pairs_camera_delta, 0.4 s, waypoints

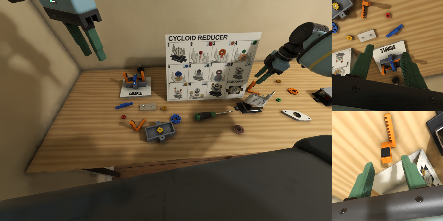R 482 -168 579, -16 52 84, -34 77 -54, 46. L -200 -160 306, 0 58 82, -89 -37 26, 46. Base. Camera 466, 0 -57 -82

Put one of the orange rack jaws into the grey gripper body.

R: position x=-2 y=+22 z=+35 rotation rx=+0.0 ry=+0.2 rz=+0.3 | L: position x=+0 y=+0 z=+0 | base forward=+0 left=+0 turn_left=+0.0
